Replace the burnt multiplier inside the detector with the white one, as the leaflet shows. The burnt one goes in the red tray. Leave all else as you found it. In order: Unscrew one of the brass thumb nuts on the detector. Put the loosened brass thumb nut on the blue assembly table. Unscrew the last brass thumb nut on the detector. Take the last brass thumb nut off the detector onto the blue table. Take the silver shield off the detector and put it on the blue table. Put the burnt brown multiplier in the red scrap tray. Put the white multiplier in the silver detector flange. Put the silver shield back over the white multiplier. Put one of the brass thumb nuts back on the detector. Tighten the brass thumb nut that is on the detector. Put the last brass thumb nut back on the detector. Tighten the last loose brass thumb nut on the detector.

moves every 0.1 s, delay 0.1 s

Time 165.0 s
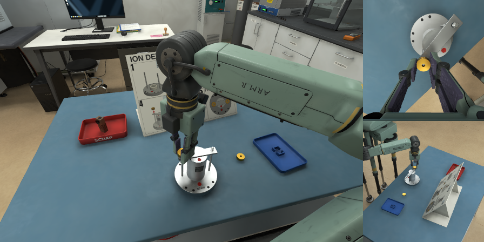C540 R506590322500600500562500422023e579544272 E491540

R500500501500554500500e501503502
R500500501500554500500e500500500
R500500501500549500500e498493496
R500500501500531500500
R500500501500511500500
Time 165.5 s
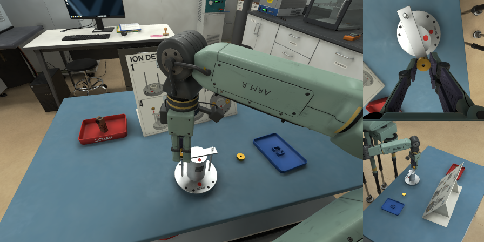C540 R506590323500600500481500402023e579543271 E491540

hold
hold
R500500501500489500515
R500500501500476500509e503516511
R500499500500462500500
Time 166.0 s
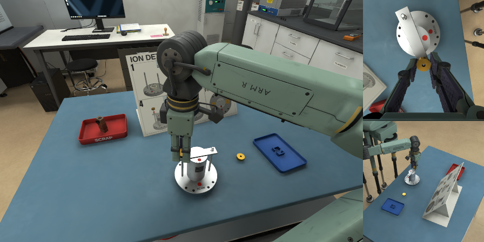C540 R506590323500600500496500400031e580545273 E491540

R500500499500452500500
R500500500500449500500e502516511
R499500500500447500500e501504503
R500500499500447499500e500499501
R500501499500447500500e500500500
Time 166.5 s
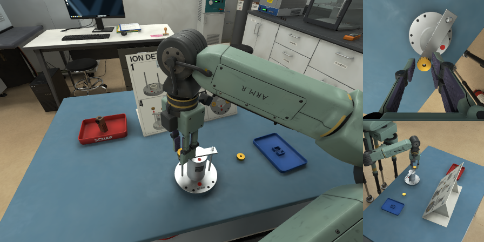C540 R506590323500600500579500439032e581552278 E491540

R500501500500448500500e500501500
R500500500500448500500e500502501
R500499500500447500500e500501501
R500500500500447500500e500498499
R500500500500447500500e500496497
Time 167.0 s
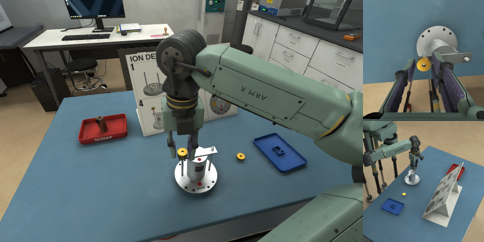C540 R506590322500600500591500540032e581552278 E491540

R500500500500446500500e501501500
R500500500500447500500e501503501
R500500500500448500500e501500499
R500500499500447500500e501500499
R500500500500447500500e501500499
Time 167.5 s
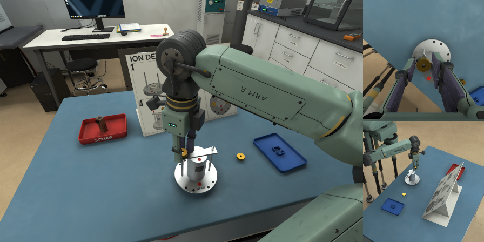C540 R506590322500600500526500597032e581553278 E491540

R501500500500447500500e500498498
R501500500500448500500e499496497
R500500500500447500500e500502501
R500500500500447500500e500503502
R500500500500447500500e500500500
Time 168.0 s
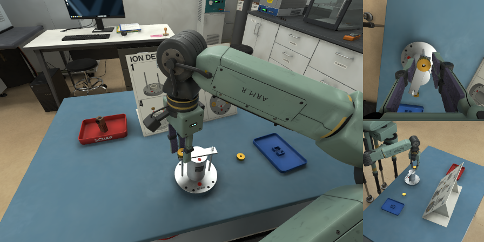C540 R506590322500600500433500574032e581553278 E491540

R500500500500448500500e500500500
R500500500500448500500e500499499
R501500501500447500500e499496498
R501500501500447500500e499501502
R500500500500448500500e499504504
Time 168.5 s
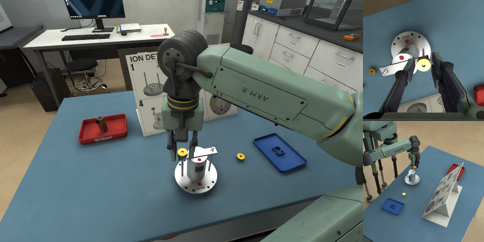C540 R506590323500600500401500486032e581553278 E491540

R499500500500447500500e500513510
R500500500500450500500
R500500501500470500500
R500500500500490499500
hold
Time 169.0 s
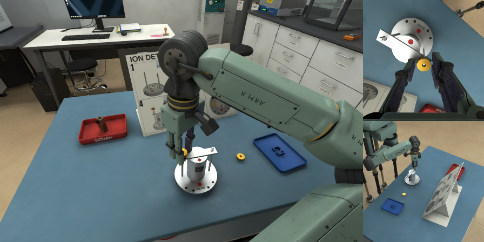C540 R506590323500600500431500427032e581560283 E491540

R500500500500500500500
hold
R500500500500502500487
R500500500500511500500
R500501500500523500500e500485490
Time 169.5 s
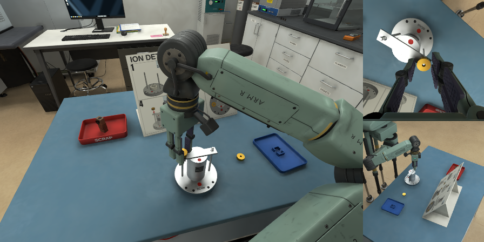C540 R506590323500600500427500432026e581559282 E491540

R500500500500537500500
R500500500500548500500
R500500500500552500500e496469479
R500500500500553500493
R500500500500551500504e497486490
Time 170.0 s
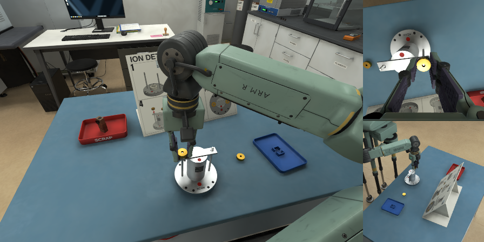C540 R506590323500600500400500509023e580545272 E491540

R500500500500553499500e500499499
R500500500500553499500e500502503
R500500500500553499500e501500500
R500500500500552500500e500500500
R500500500500553500500e500501501
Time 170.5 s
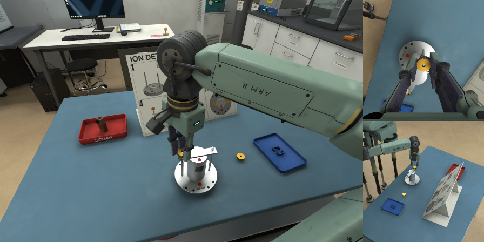C540 R506590322500600500453500588023e580544272 E491540

R500500500500552500500e500502502
R500500500500553500500e499500501
R499500500500552500500e499499500
R499500500500552500500e500501502
R499500500500552500500e499497499
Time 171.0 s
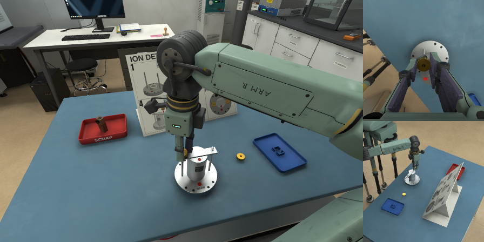C540 R506590322500600500546500589023e580545272 E491540

R500500500500553500500e498495498
R500500500500553500500e499499500
R500500500500553500500e500502502
R499500500500553500500e499500501
R499500500500552500500e499499500
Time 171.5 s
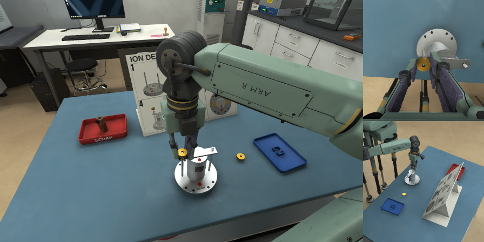C540 R506590322500600500600500509023e579544272 E491540

R500500500500552500500e500502502
R500500500500553500500e501503503
R500500500500553500500e500500501
R500500501500552500500e500499499
R500500501500553500500e500502501
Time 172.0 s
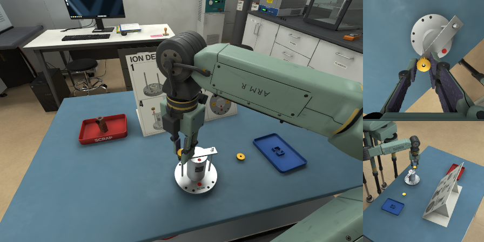C540 R506590323500600500564500423023e579544273 E491540

R500500501500553500500e501503502
R500500500500554500500e499496498
R500500500500548500500e498492495
R500500500500531500500
hold
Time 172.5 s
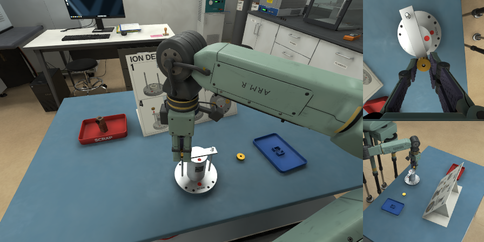C540 R506590323500600500484500401023e579542271 E491540

hold
hold
R500500500500489500515
R500500500500476500509e504517511
R499500500500463500500
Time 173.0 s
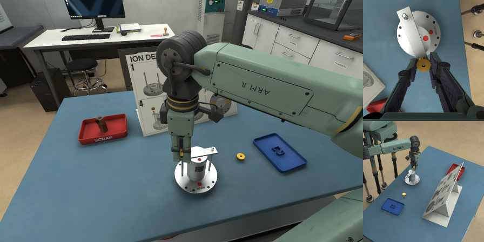C540 R506590323500600500499500400030e580545273 E491540

R499500500500455500500
R500500500500450500500e502515510
R500500500500449500500e500503502
R500500500500449500500e500502502
R500500500500449500500e500501501
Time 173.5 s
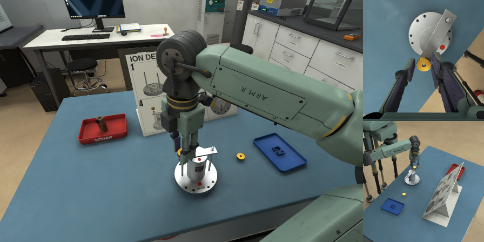C540 R506590323500600500578500438032e581552278 E491540

R500500500500450500500e499497499
R500500499500450500500e500502501
R500500500500449500500e500501501
R500501500500449500500e500498498
R500500500500450500500e500502501
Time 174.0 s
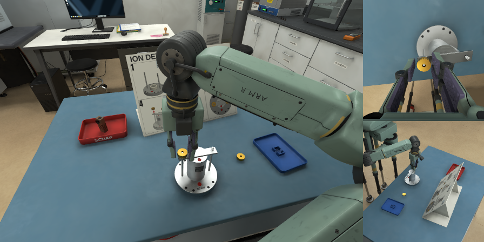C540 R506590322500600500594500535032e581552278 E491540

R500500499500450500500e500502501
R500500500500448500500e501498498
R500500500500449500500e501502501
R500500500500449500500e500501501
R500500500500449500500e500498498
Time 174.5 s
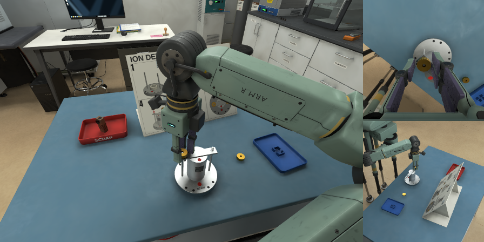C540 R506590322500600500535500594032e581553278 E491540

R501500500500449500500e500498498
R501500500500449500500e500500499
R501500500500449500500e500500500
R500500500500453500500e500503502
R500500500500471500500
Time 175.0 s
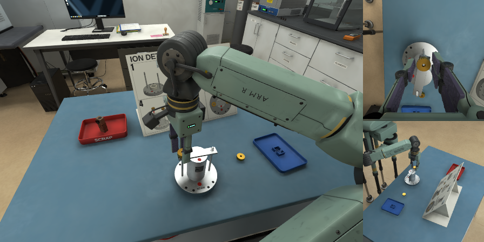C540 R506590322500600500446500584032e581553278 E491540

R500500500500489500500
R500500500500498500500
hold
hold
R500500500500511500486
R500500500500524500500
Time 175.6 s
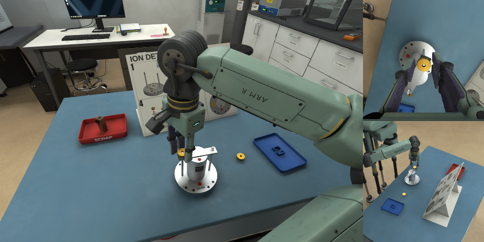C540 R506590322500600500439500579032e581553278 E491540

R500500500500539500500e496474484
R499500500500550500500e495472482
R499499500500555500500e497483489
R499499500500555500500e499497499
R499499500500555500492e500499500
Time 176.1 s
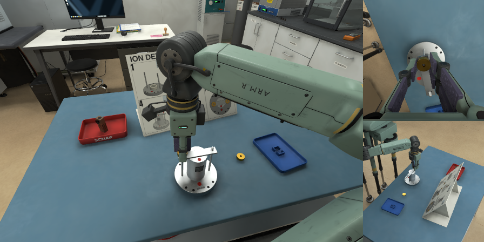C540 R506591322500600500517500599023e579544272 E491540

R499499500500556500500e500498499
R499499500501557500500e500502501
R499499501501557500504e501503502
R499499501500555500500e501503502
R499499501500556500500e500501502
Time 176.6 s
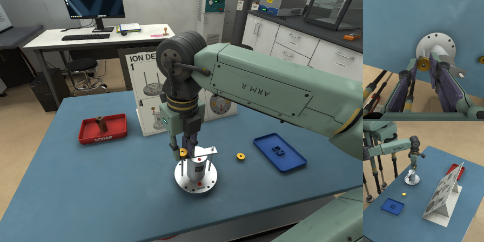C540 R506591322500600500594500535023e579545273 E491540

R500499501500556500500e500499500
R500499501500556500500e500498499
R500499501500556500500e500500500
R500499501500556500500e500501501
R500499501500556500500e499498500
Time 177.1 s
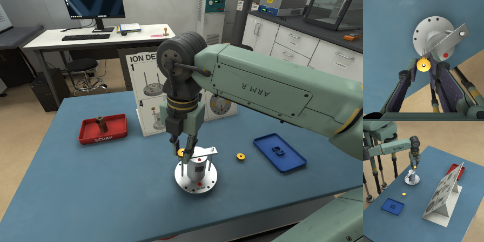C540 R506591322500600500578500437023e580544272 E491540

R500499501500552500500e499499500
R500499501500533500500
R500499501500512500500
hold
hold
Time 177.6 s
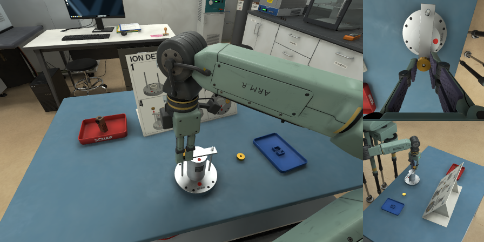C540 R506591323500600500528500404023e579543272 E491540

R500499501500500500514
R500499501500500500513
hold
hold
hold
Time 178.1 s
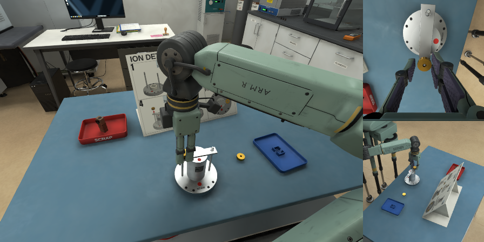C540 R506590323500600500528500404036e579543272 E491540

hold
R500493499500500500506e500500501
R502484500500496500500e499499502
R513479505500481500500e503509503
R526478510500464500500e508523506
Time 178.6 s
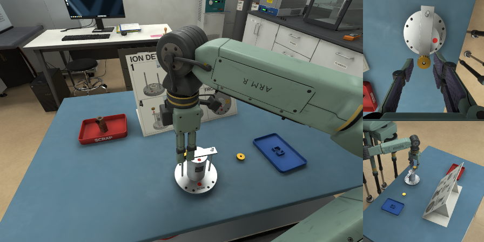C540 R507586323500600500533500406042e580545272 E491540

R537485515500454500500
R542494517500450499500
R544500518500450499500e509521495
R542502517500453499500e507503484
R541501515500454499500e505495481
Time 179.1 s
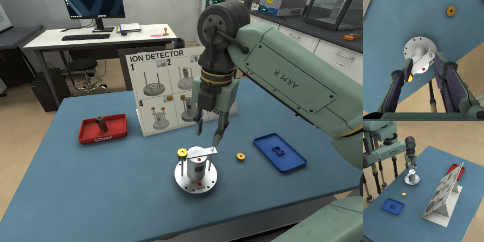C540 R527581331499600500593500463042e585557271 E491540

R542502516501453499500e504493481
R542506517501452500500e502490481
R541513516500452500500e502491483
R535523514501451499500e502495485
R527534510501450499500e503499486
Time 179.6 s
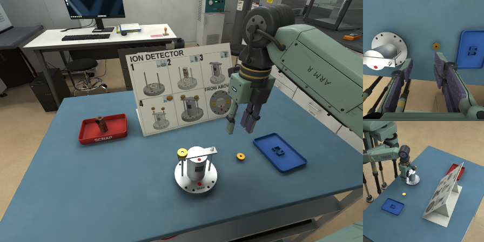C540 R549585340499600499587501549042e586554263 E491540

R517540506501453499500e505510491
R509540503501460500500e505512494
R503532501500473500500e503506494
R501520500500488500500e501501496
R500511500e501502498
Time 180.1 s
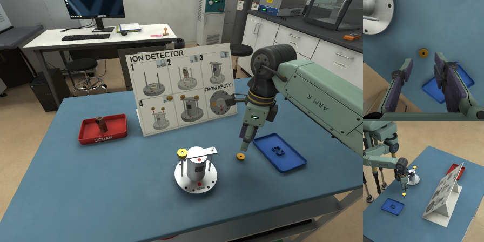C540 R555603342500600499536501593042e588557260 E491540

hold
R500501500
hold
hold
R499505500
R499512499
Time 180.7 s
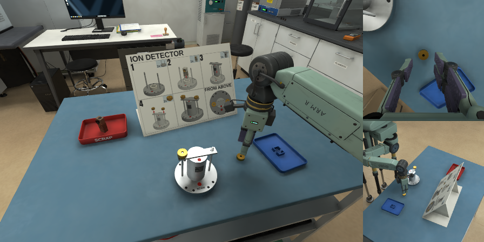C540 R555605342500600500536500593042e588558259 E491540

R500519499
R501523499
R500522500
R500517500
R500512500
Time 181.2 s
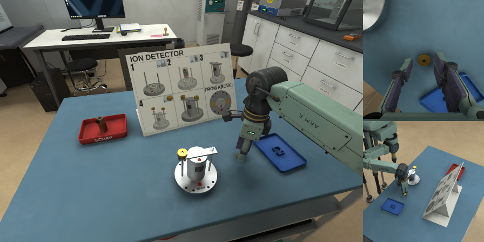C540 R555616342500600499536501593042e590563259 E491540

R500509500
R500505500
hold
hold
R500500500500500500471
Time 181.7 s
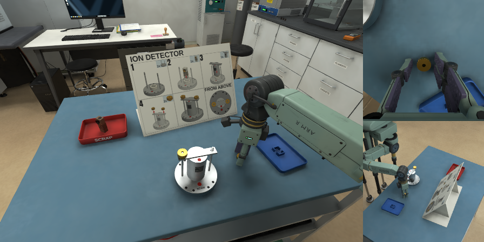C540 R555619342500600500536501593042e590564259 E491540

hold
hold
hold
hold
hold
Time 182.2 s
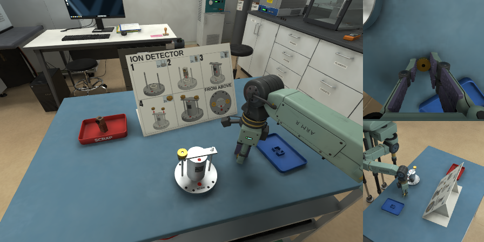C540 R555619342500600500536501593023e590564259 E491540

hold
hold
hold
hold
R500494500
R500487500
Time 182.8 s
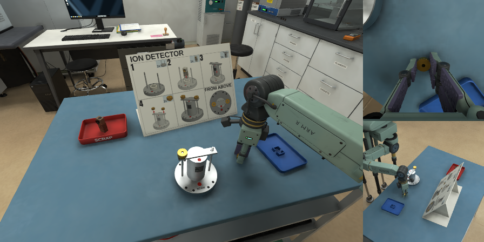C540 R555619342500600500536501593023e590564259 E491540

R500480500
R500476500
R500480500
R500488500
R500494500
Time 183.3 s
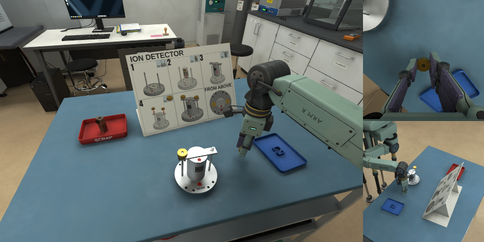C540 R555609342500600500536500593023e589559259 E491540

hold
R500500500
hold
R500499500500498500500
R500492500500491500500
R500483500500481500500
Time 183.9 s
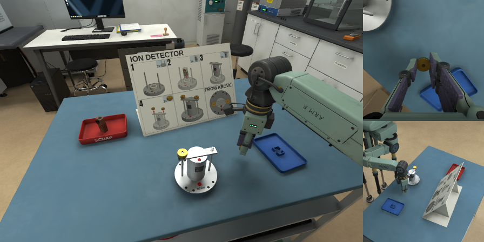C540 R555607342500600500533501594023e589559259 E491540

R500471500500466500500
R499462500500455500500e494482502
R497458499500450500500e493479503
R494456497500448500500e494486506
R486461494500447500500e493483504
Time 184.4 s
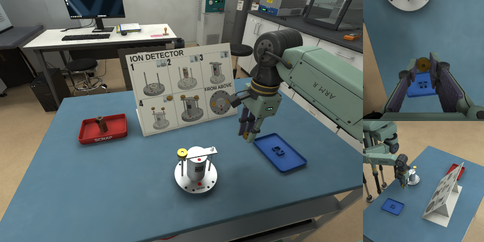C540 R554589342500600500462500592023e586552261 E491540

R477466491500447500500e493484504
R469475487500447499500e495491506
R465485485500448500500e495492504
R461492484499448500500e497498508
R459497483499448500500e499508517
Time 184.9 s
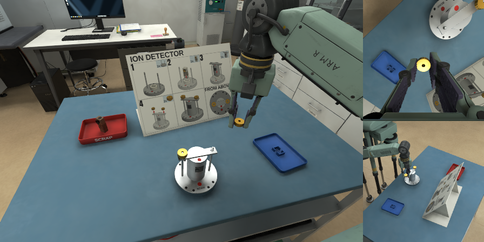C540 R537574334501600500400500509023e583546264 E491540

R465505485499454501500e502517519
R472511488499461501500e501512513
R484513493500478501500e500502502
R494512497500492500500e501498495
R500507500e501498495
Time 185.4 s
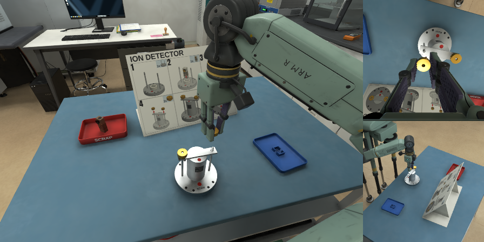C540 R525579329500600500411500455023e584550268 E491540

R501503501
hold
hold
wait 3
R501503497500497500500
R502507495500493500500
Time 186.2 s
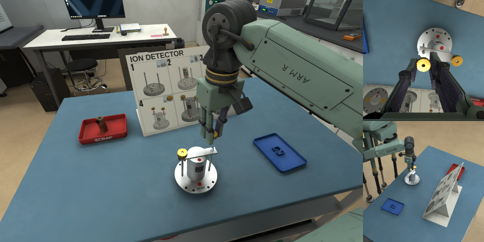C540 R525580329500600500411500455023e584551267 E491540

R503510495500492500500
R502511496500492500500
R501510498
R501507499
R500504500
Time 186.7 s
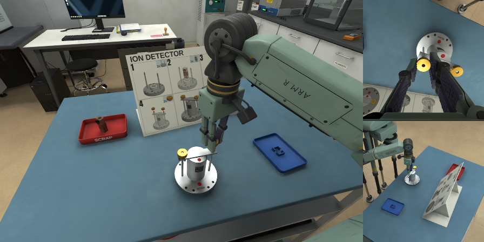C540 R526585327500600500417500445023e586556267 E491540

R500501500
hold
hold
R500502500
R500504500
R500504500
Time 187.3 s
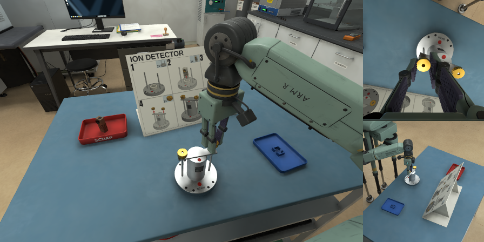C540 R526587327500600500417500445023e586556267 E491540

R500503500
R500502500
hold
hold
R500502500
